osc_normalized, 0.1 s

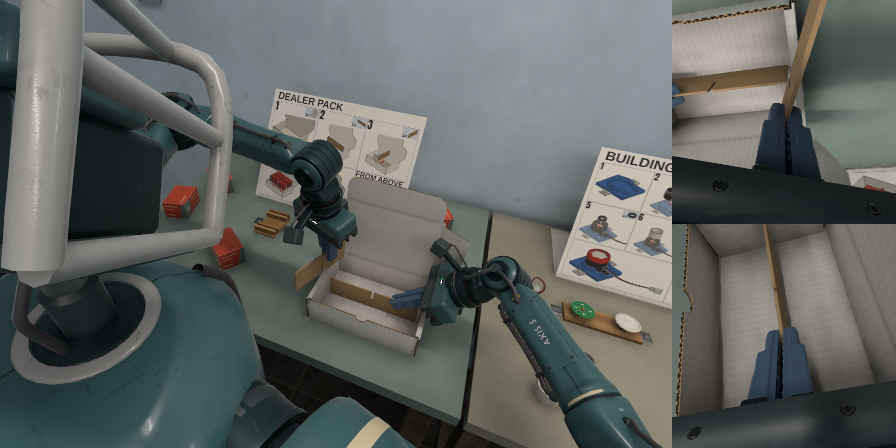R 450 -91 827, -19 73 -65, 97 25 0, 2. L 405 48 908, 17 -1 -99, 12 99 1, 2. Base. Camera 4 -250 1387, 63 45 -63, 60 -80 4

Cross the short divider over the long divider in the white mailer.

[0.000, 0.000, 0.000, 0.000, 0.000, 0.000, 0.99, 0.057, -0.087, -0.013, 0.001, 0.005, 0.108, 1.00, 0.000, 0.000, 0.000]
